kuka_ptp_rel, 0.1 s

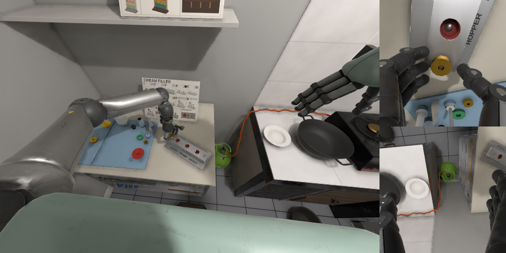R joints 170 46 -146 116 -84 46 46, 409 -344 1360, 0 0 -100, 0 100 0, 126, tips 0 -75 145, 23 74 147, 0 74 147, -23 74 147. L joints 71 28 -91 75 -76 -13 117, 563 174 909, -1 0 -100, -95 32 1, 39, tips 0 29 145, 23 -27 147, 0 -27 146, -23 -26 146. Torso joints 885. Base. Camera 129 6 1603, 60 6 -80, 10 -99 0

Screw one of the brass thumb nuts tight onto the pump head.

R: PTP_REL {A1 0.02, A2 -0.04, A3 0.00, A4 -0.05, A5 -0.03, A6 0.05, A7 -0.04}
L: PTP_REL {A1 -1.27, A2 -0.01, A3 2.32, A4 -0.36, A5 -1.14, A6 -1.36, A7 11.65}
L: GRIP(31.8)
L: SET_thumb({thumb_x 0.0, thumb_y -3.0, thumb_z 0.0})
L: SET_index({index_x 0.0, index_y 3.0, index_z 0.0})
L: SET_middle({middle_x 0.0, middle_y 3.0, middle_z 0.0})
L: SET_ring({ring_x 0.0, ring_y 3.7, ring_z -0.1})
